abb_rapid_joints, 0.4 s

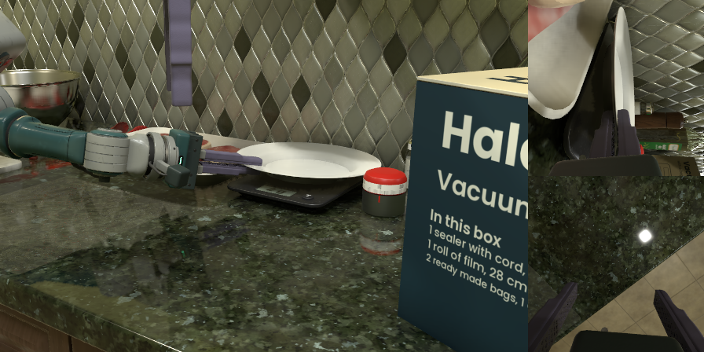R joints 87 35 -65 91 -92 114 -125, 367 -164 1130, 0 0 -100, 0 -100 0, 80. L joints 13 6 -35 78 115 48 -5, 499 151 956, 95 25 -20, 19 6 98, 3. Torso joints 649. Camera 330 -746 1214, 20 94 -29, 98 -20 1
T_ROB_R: MoveAbsJ [87.5,34.7,-65.1,90.9,-91.9,113.5,-124.7], vmax, fine, tool0;
T_ROB_R: g_MoveTo 80.0;
T_ROB_L: MoveAbsJ [13.5,5.8,-35.3,78.4,114.6,48.1,-5.2], vmax, fine, tool0;
T_ROB_L: g_MoveTo 3.2;
Set_torso [648.8];

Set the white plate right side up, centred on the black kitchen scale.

T_ROB_R: MoveAbsJ [87.5,34.7,-65.1,90.8,-91.9,113.5,-124.8], vmax, fine, tool0;
T_ROB_L: MoveAbsJ [13.7,5.9,-35.6,77.9,112.7,48.0,-3.7], vmax, fine, tool0;
T_ROB_L: g_MoveTo 0.0;
